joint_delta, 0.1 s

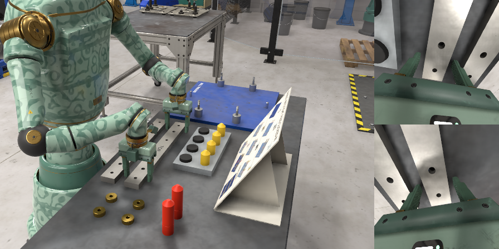R joints 31 32 -42 107 82 -124 -2, 415 -201 18, 0 0 -100, 100 1 0, 72. L joints 33 29 -46 107 81 -125 4, 412 168 18, 0 0 -100, -100 -1 0, 72. Torso joints 289. Base. Camera 882 -1130 713, -28 85 -44, 94 33 3

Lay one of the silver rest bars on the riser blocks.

R500501500502502499501460 L499501500500499501499460 B500500500
